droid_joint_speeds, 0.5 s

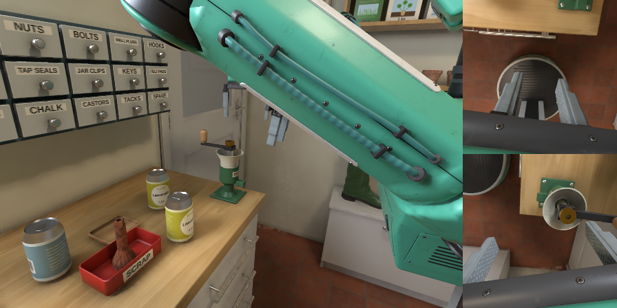R joints 141 30 -122 104 -49 80 135, 514 -128 286, 1 1 -100, 97 24 1, 110. L joints 123 16 -91 117 -67 84 -89, 395 -31 251, 16 -2 -99, -16 -99 0, 42. Torso joints 576. Camera 257 563 412, 38 -87 -33, -91 -41 3

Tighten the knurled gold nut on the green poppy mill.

done
